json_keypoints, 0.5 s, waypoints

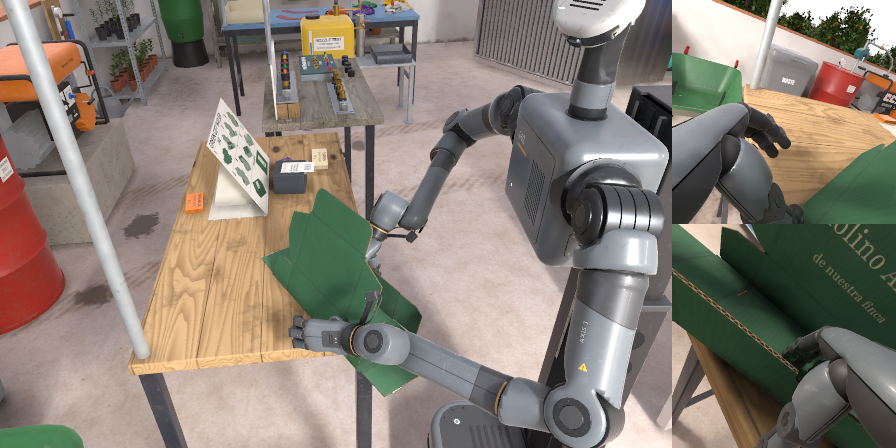R 453 -124 816, 3 3 -100, 78 62 4, 96, tips 17 -13 122, 29 106 123, 6 107 124, -18 107 121. L 552 56 866, 22 -81 -54, -97 -22 -7, 62, tips 11 -5 120, 27 -83 124, 6 -83 125, -16 -84 121. Base. Camera 451 849 1655, 5 -83 -55, -100 -4 -3
{"right": {"points": [449.0, -127.4, 935.4, 407.6, -160.3, 813.1, 498.3, -88.1, 818.1], "thumb": [17.3, -13.5, 121.6], "index": [29.0, 105.8, 123.5], "middle": [5.6, 107.0, 124.3], "ring": [-18.0, 107.0, 121.4]}, "left": {"points": [525.8, 153.3, 930.9, 512.4, 46.9, 863.2, 592.0, 64.9, 868.5], "thumb": [10.7, -4.8, 120.2], "index": [26.8, -82.9, 124.3], "middle": [5.6, -83.2, 124.6], "ring": [-15.9, -83.7, 121.1]}, "base": [0.0, 0.0, 0.000]}

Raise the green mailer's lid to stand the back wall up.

{"right": {"points": [451.2, -128.0, 925.5, 405.0, -163.0, 805.4, 496.2, -91.2, 805.5], "thumb": [16.7, -12.6, 121.8], "index": [29.5, 105.9, 123.9], "middle": [5.6, 101.0, 126.9], "ring": [-18.5, 107.1, 121.3]}, "left": {"points": [559.5, 193.4, 902.0, 538.5, 77.3, 857.8, 614.2, 85.6, 866.5], "thumb": [17.1, -10.2, 122.9], "index": [26.7, -83.1, 124.3], "middle": [5.6, -83.4, 124.6], "ring": [-15.7, -84.2, 121.1]}, "base": [0.1, 0.0, 0.001]}
